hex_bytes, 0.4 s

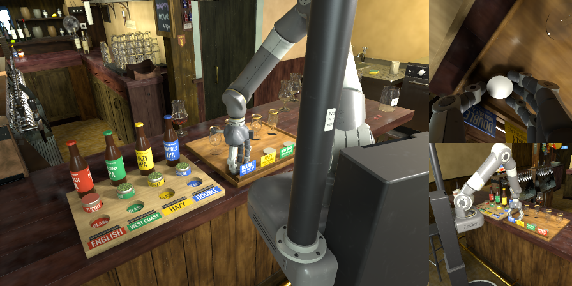R 67 591 961, 0 100 1, 35 -1 94, 55, tips 0 -41 176, 30 23 178, 0 37 178, -30 23 178. Base. Camera 622, -2 46 89, 100 4 0

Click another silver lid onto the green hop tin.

800800800800800800BCF8008317F48008058038007E97F3800804802800800800
